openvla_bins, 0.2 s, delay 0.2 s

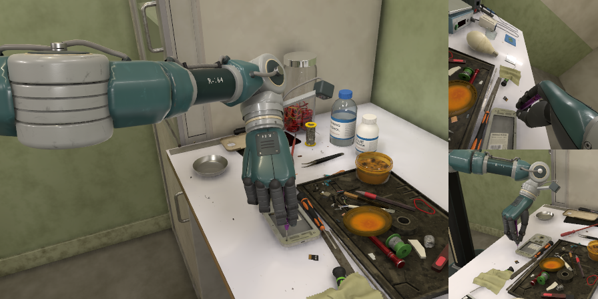R 97 104 601, 17 90 39, -6 41 -91, 0, tips 16 41 124, 24 55 127, 6 51 124, -10 41 62, -21 40 56. Camera 447, -8 -87 -49

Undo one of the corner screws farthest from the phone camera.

127 129 128 125 103 115 0 128 128 128 128 128 128 128 128 128 128 128 128 128 128 128
